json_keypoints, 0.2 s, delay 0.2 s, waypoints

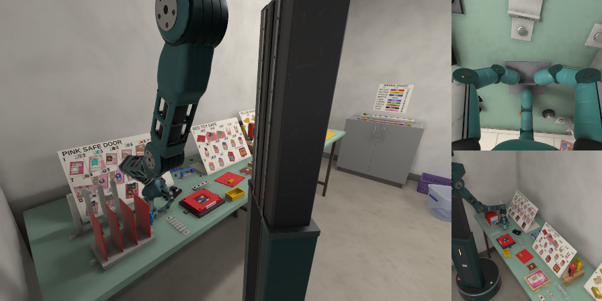R 274 -308 6, 0 0 -100, 94 35 0, 24, tips 0 -20 137, 18 10 136, -17 10 136. Base. Camera 59 439 559, -9 -93 -35, -100 9 1
{"arm": {"points": [274.3, -307.7, 126.2, 253.1, -315.5, 6.3, 294.2, -300.0, 6.1], "thumb": [0.0, -20.1, 136.5], "index": [17.8, 10.3, 136.2], "middle": [-17.5, 10.1, 136.0]}, "base": [0.0, 0.0, 0.000]}

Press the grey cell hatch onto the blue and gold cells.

{"arm": {"points": [273.2, -307.8, 122.1, 257.1, -314.1, 2.0, 290.3, -301.6, 2.1], "thumb": [0.0, -15.6, 136.5], "index": [13.9, 8.4, 136.2], "middle": [-13.7, 8.2, 136.0]}, "base": [0.0, 0.0, 0.001]}
